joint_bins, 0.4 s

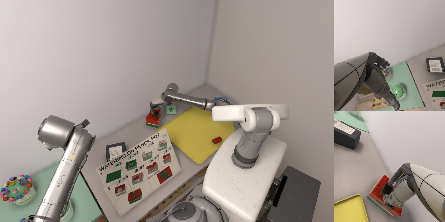R joints 36 47 -29 83 60 -60 -5, 733 -363 915, -1 1 -100, 88 48 0, 14, tips 15 29 134, 17 70 136, 7 48 68, -11 47 60. L joints 62 70 -28 124 71 -98 59, 606 296 1283, 0 0 -100, -100 0 0, 104, tips 9 10 133, 25 -112 135, 6 -113 135, -11 -113 131. Torso joints 806. Base. Camera 17 417 1913, 46 -57 -68, -79 -62 -1

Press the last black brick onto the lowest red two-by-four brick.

148 106 122 87 97 136 160 1 128 128 128 128 128 128 128 128 128 128 128 128 128 128 128 129 128 128 128 255 128 128 128 128 128 128 128 128 128 128 128 128 128 128 128 128
